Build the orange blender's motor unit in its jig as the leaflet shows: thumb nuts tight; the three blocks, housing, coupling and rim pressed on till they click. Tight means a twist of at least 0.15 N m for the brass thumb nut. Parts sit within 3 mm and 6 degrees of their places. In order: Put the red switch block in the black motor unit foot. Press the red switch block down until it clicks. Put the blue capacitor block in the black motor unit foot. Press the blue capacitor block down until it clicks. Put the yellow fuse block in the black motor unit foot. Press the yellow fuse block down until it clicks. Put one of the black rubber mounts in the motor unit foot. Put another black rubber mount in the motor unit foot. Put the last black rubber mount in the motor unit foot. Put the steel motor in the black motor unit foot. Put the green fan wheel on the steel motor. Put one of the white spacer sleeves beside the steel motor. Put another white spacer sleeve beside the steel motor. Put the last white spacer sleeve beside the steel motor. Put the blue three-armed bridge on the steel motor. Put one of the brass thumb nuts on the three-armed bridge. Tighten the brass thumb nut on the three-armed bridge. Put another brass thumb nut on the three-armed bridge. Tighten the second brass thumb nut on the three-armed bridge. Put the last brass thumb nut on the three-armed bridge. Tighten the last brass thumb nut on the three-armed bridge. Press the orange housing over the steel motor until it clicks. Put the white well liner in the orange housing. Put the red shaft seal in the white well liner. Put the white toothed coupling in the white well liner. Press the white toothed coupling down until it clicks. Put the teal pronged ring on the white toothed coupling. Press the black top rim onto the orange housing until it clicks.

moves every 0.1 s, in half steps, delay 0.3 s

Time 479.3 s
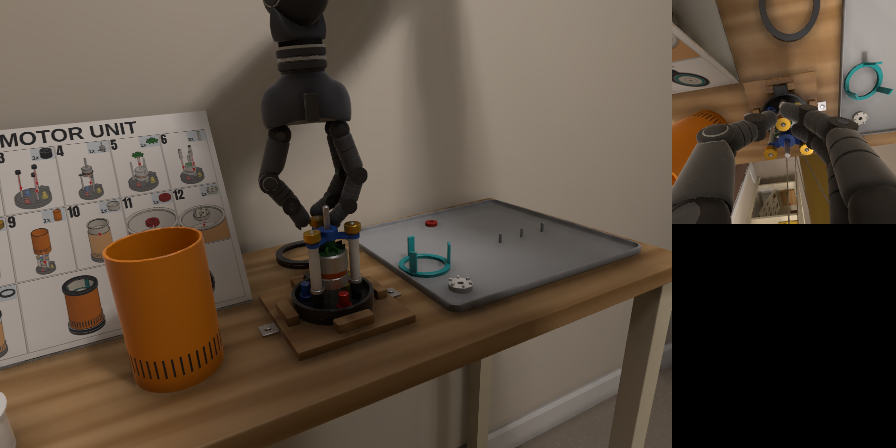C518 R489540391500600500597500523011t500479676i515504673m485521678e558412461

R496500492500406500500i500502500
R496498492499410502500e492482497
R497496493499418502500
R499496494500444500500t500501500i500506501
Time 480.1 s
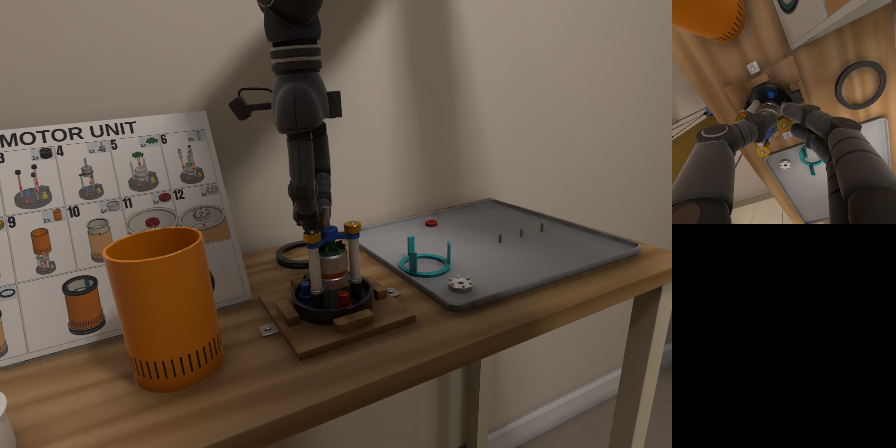C518 R488540389500600500500500600012t500480675i515508674m485520678e552403459

Rt500499500i500503501
hold
R501498498
Rt500502500i500499501m500498500
R502498497t500504500i500497500m500496500
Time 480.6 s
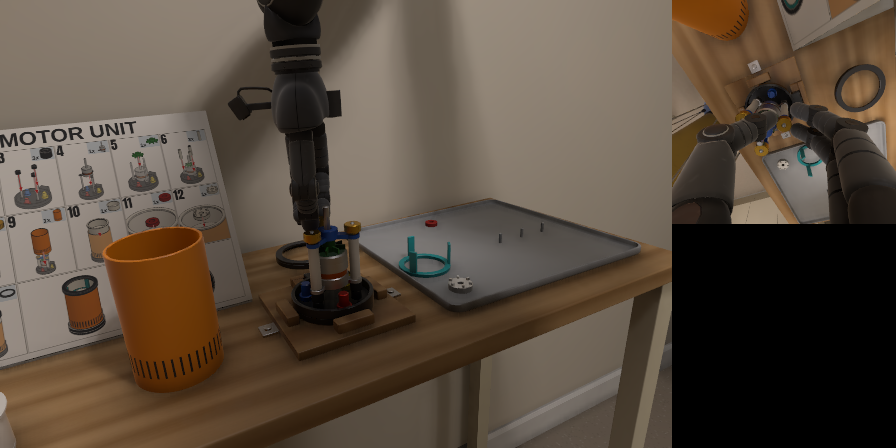C518 R488539389500600500499500600017t500480676i515517677m485520678e552403459

R502498497i500497500m500496500
Rt500502499m500498499
Rt500514494i500490496m500489496
Rt500524488i500483492m500481492
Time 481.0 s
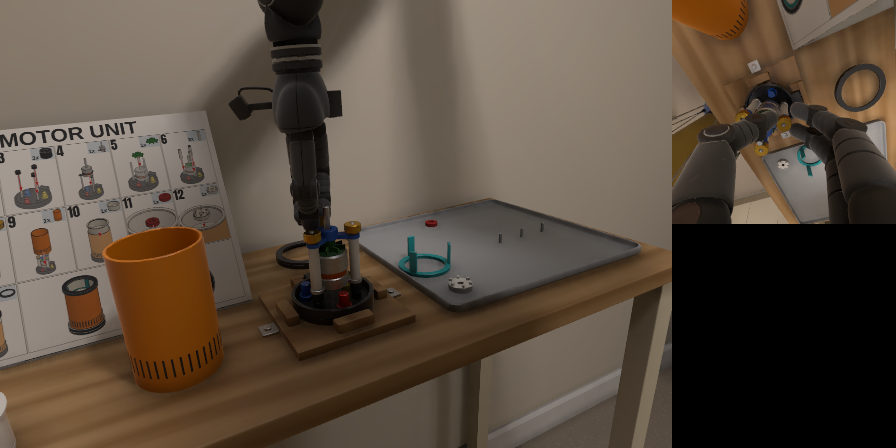C518 R488539389500600500499500600014t500481676i515517678m485519678e552403459

Rt500520490i500487494m500484493
R500498500500508500500t500520491i500492497m500482493
R502498501500522500500t500520490i500497499m500480491
R502496504500550500500m500479491
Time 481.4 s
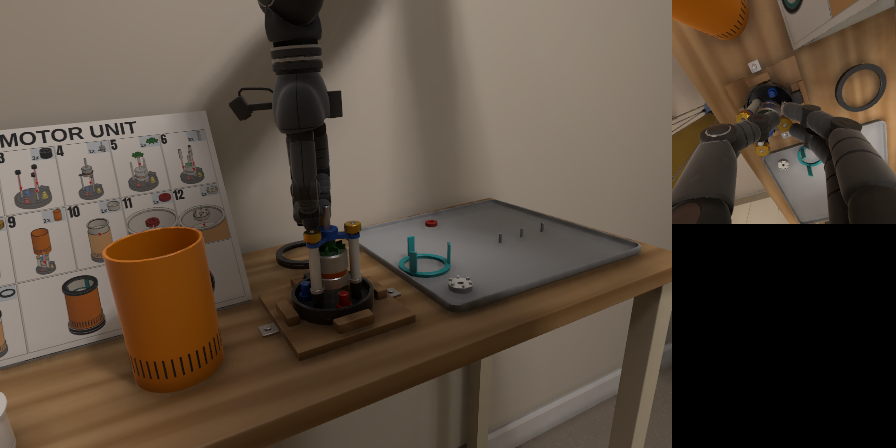C518 R488540388500600500499500600004t500484675i515504673m485518678e552403459

R502498504500578500500t500518491m500480492
R503498502500592500500t500517492i500501500m500481492
R505498504503596500500t500516492
R506498502503596500500i500501501m500482493
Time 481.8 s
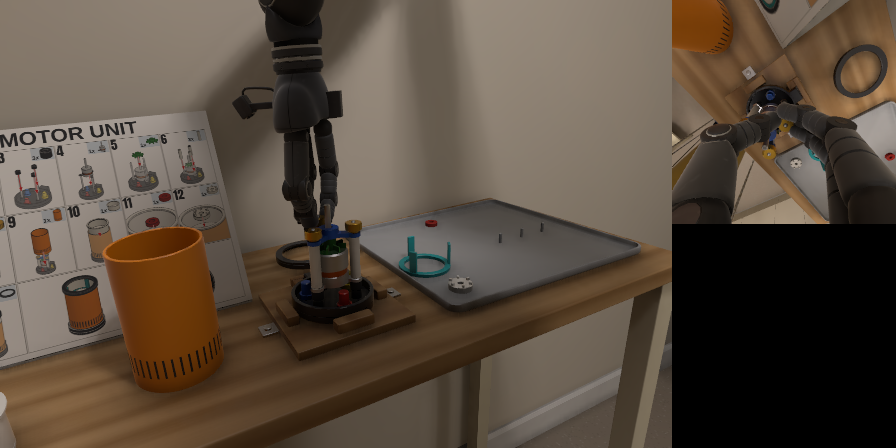C518 R488540389500600500526500596002t500485675i515500671m485518678e553405459

R508498499500596500500
R508498499500594500500t500517492m500481492
R508498499500588500500t500519492i500497500m500479492e509508504
R508498496500578500500t500514495i500498500m500485495
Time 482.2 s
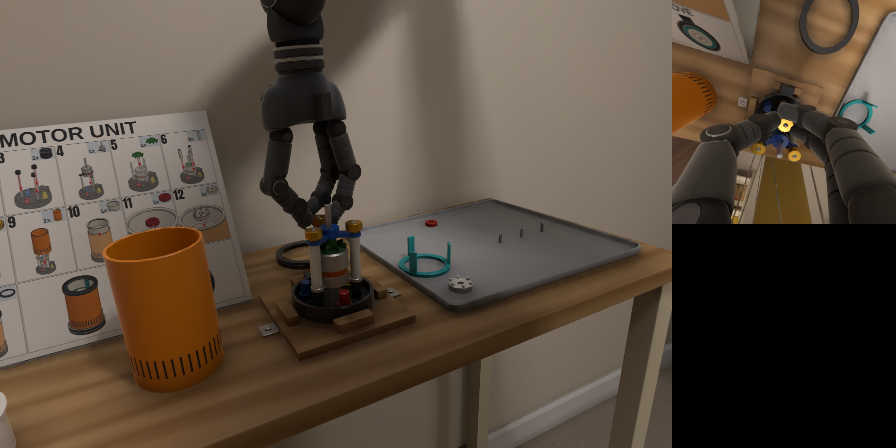C518 R489540390500600500584500555003t500485675i515501671m485519678e557410461

R507498497501550498500t500504499i500500499m500496499
Rt500500499i500503500m500501500
R502500494500494500500t500498499i500504500m500502500
R500500493500474500500
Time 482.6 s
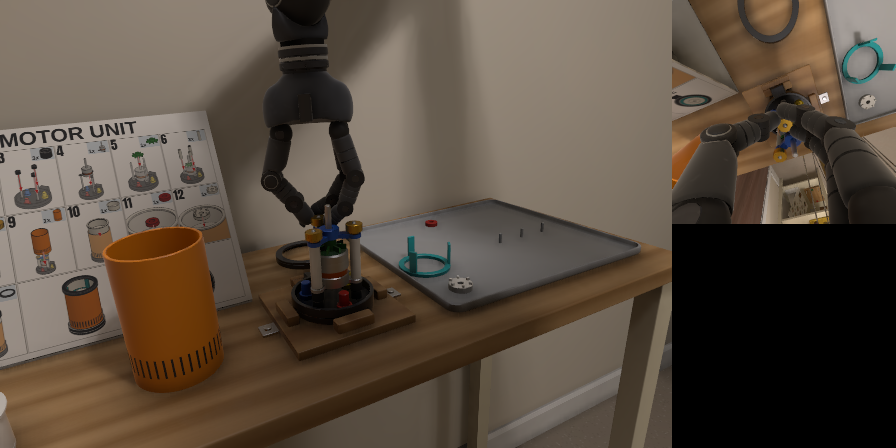C518 R490539391500600500600500496003t500484675i515500672m485518678e560413462

R497498493500442500500m500502500
R495496494500416500500m500501500e492484497
R495496494500406500500m500499500e489478495
R496498492500404500500t500503499e488478496
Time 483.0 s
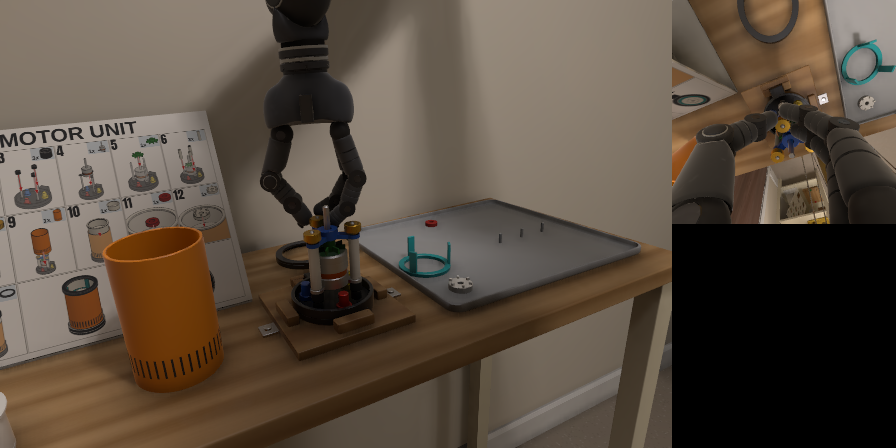C518 R490540391500600500600500508009t500480675i515503672m485520678e559413462

R497500490500404500500e490482497
R499498492498404499500t500504499e491482496
R497494493498406499500
R499498492500412500500
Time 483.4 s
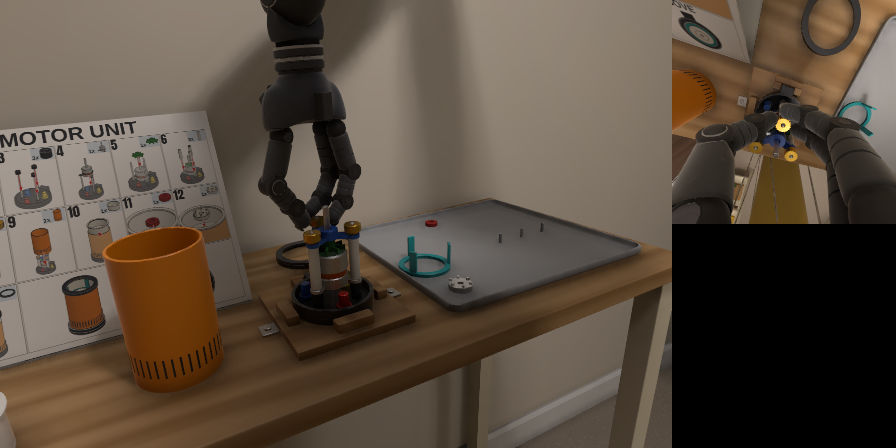C518 R489540390500600500571500571009t500480675i515504672m485520678e556409461

R500496493500430500500t500498501i500512506
R502498494498462499500t500505498i500507504m500495498
R501498496500490500500t500516494i500497500m500486495
R501498498500510500500t500527487i500482492m500478491
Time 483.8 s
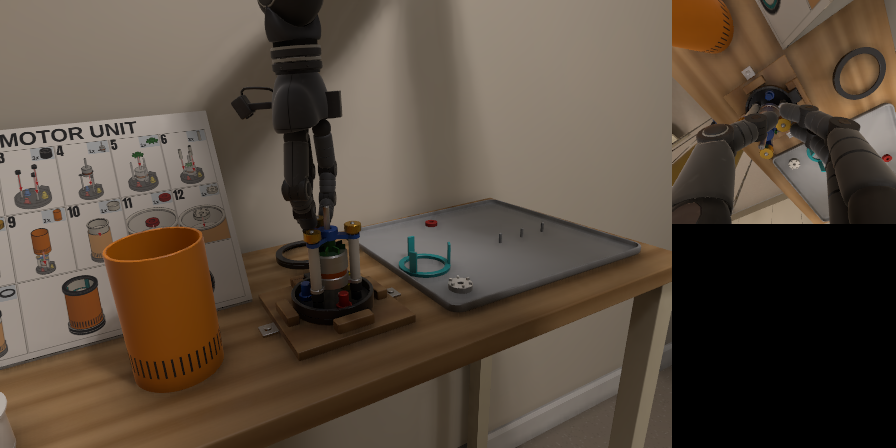C518 R488540389500600501510499599009t500481675i515504672m485519678e553405459

R503498500500536500500t500529485i500480491m500477490e508506506
R503498502500568500500m500475489
R502498504500588500500t500523489i500495499m500476490
R505500504502596501500t500519491i500499500m500476490
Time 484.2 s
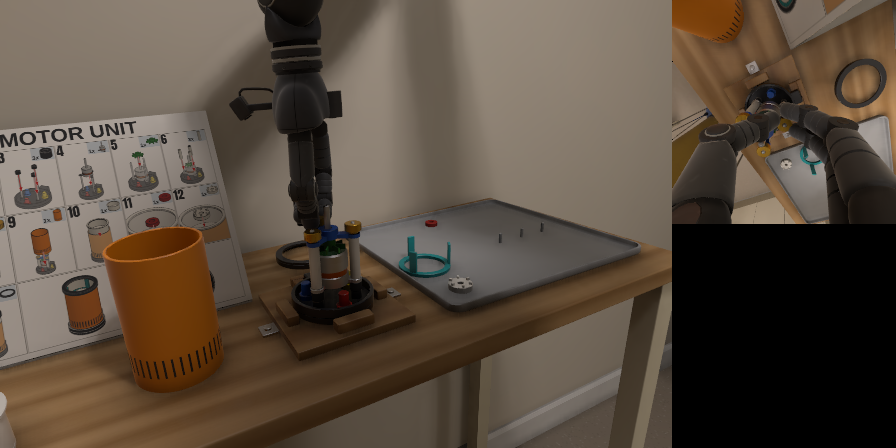C518 R488540389500600500508500600002t500484674i515500671m485518677e553404459

R505498504502596501500t500517493i500500501m500478492
R505500504500596500500t500514494i500502501m500482493
R505500504501596498500t500511495i500504502m500485494e514516505
R504502501501592498500t500508497i500507504m500487495
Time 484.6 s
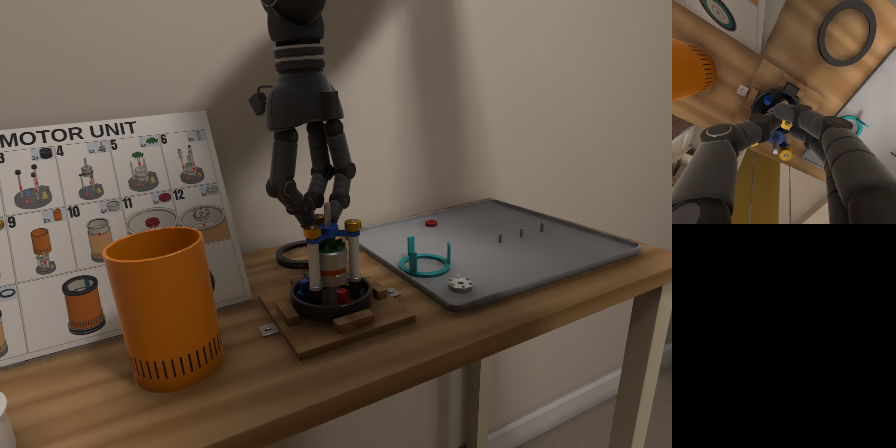C518 R489539390500600500567500574000t500486674i515496670m485518678e556408461

R507502497503586500500t500506498i500508504m500489496
R508502496502562501500t500504499i500501501m500494499
R505500496500532500500t500503499i500495497m500499500
R505500496500504500500t500502498i500496497m500501500
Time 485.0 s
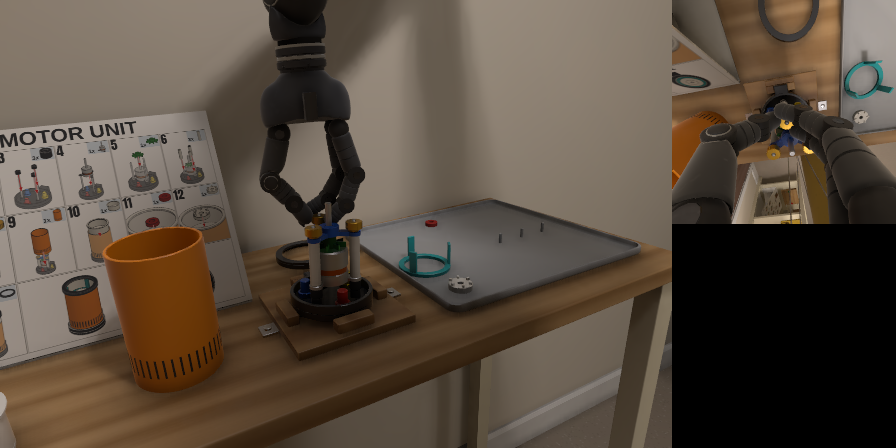C518 R489539391500600500599500513002t500484675i515499672m485518678e559412462

R504500495500484500500t500502498i500500498m500503500e498494499
R499498494500456500500t500502498
R496498495500424500500m500503500
R495498494500408500500t500503498m500499500
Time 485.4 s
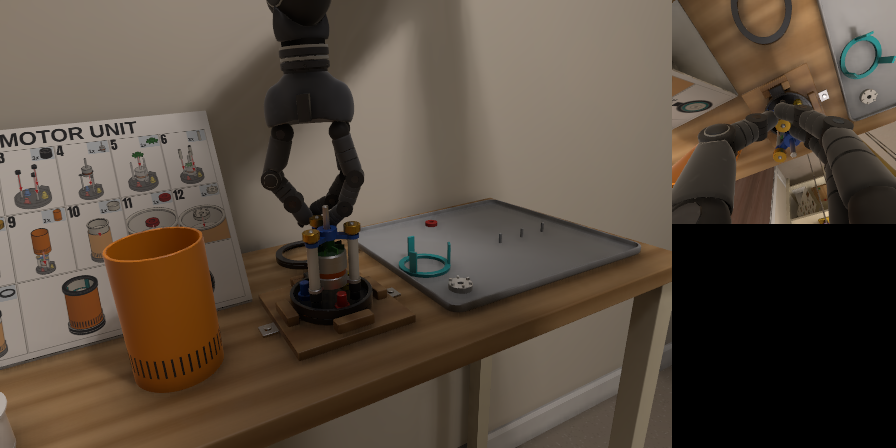C518 R490540391499600500600501496005t500480676i515497670m485518678e560414462

R495498494500404500500t500503498e486480495
R496498492500404500500t500503498
R497496490500404500500
R499494492500406500500t500503499e488476496
